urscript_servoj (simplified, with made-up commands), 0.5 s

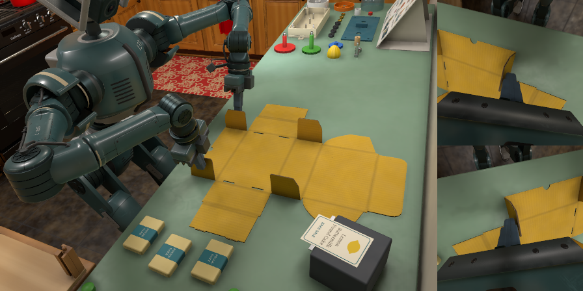R joints 100 51 -97 119 -78 74 -115, 390 -136 62, -1 26 -97, -2 97 26, 0. L joints 100 50 -96 120 -79 74 -110, 386 124 62, 0 -26 -97, -2 97 -26, 0. Torso joints 323. Base. Camera 817 -742 675, -41 68 -61, 90 43 -12
right: servoj([1.7448, 0.8953, -1.6914, 2.0743, -1.3536, 1.2943, -2.0078])
right: rq_move(255)
left: servoj([1.7429, 0.8675, -1.6840, 2.0945, -1.3747, 1.2835, -1.9199])
left: rq_move(255)
set_torso([0.323])
set_base([0.000, 0.000, 0.0000])

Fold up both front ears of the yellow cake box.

right: servoj([1.7049, 0.7512, -1.7536, 2.0481, -1.4360, 1.1938, -1.8978])
left: servoj([1.6784, 0.7197, -1.7224, 2.0579, -1.4737, 1.2027, -1.8070])
left: rq_move(254)
set_base([0.000, 0.000, -0.0002])
